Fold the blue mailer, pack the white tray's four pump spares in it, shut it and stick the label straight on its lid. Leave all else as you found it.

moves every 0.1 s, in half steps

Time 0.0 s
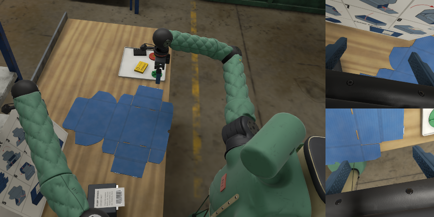C550 R517743510500600500504500600110e619743558 L402738413500600500504500600110e473699309

R503496497 L503496497
R516492497496500504500
R537486496491498511500e537540496
R565480495482496519500e562564488
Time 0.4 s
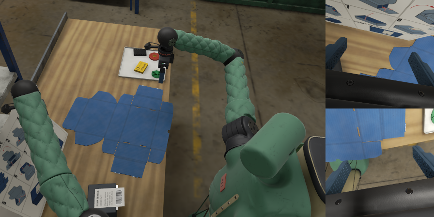C550 R520743510497600497504503600110e623747558 L402738413500600500504500600110e473699309

R588474493475494526500e585582478
R599472494470492527500e597590470
R602468494469492528500e595592463
R601468493470494527500e586590458
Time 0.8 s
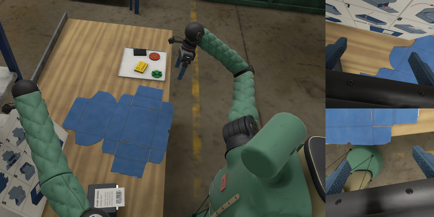C550 R543736509475593473495526596110e643767551 L403738413500600500504500600110e473699309

R598468493470494527500e573592453
R599466494470492527500e565590450
R602466494470492527500e567582446
R595468495472494525500e557572446
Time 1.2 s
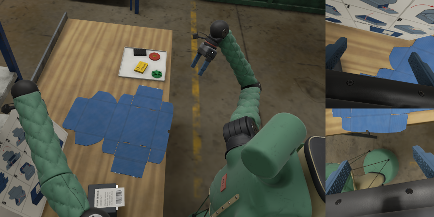C550 R561731508461581456485542590110e658786540 L402738413500600500504500600110e473699309

R584470495475494523500e562550450
R561476496482496516500e554524462
R544482495488496511500e538518474
R524490497493498507500
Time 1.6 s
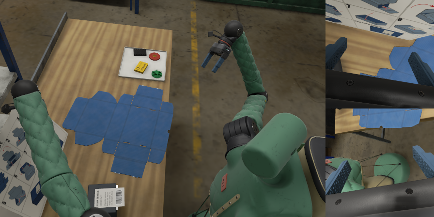C550 R575726508453568444476551582110e668794532 L402738413500600500504500600110e473700309

hold
hold
R503496497
hold
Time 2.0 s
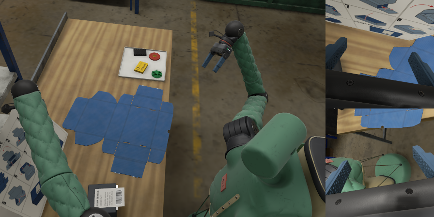C550 R576726508452566443475552581110e669795531 L402738414500600500504500600110e473700309

hold
hold
R502494496
R503492495
hold
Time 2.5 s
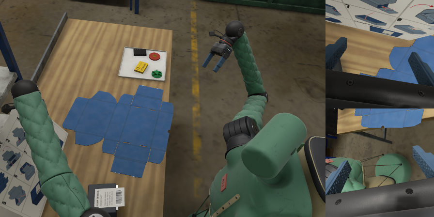C550 R576726508452566443475552582110e669795531 L402738413500600500504500600110e473700309

hold
hold
B499501497
B495505485
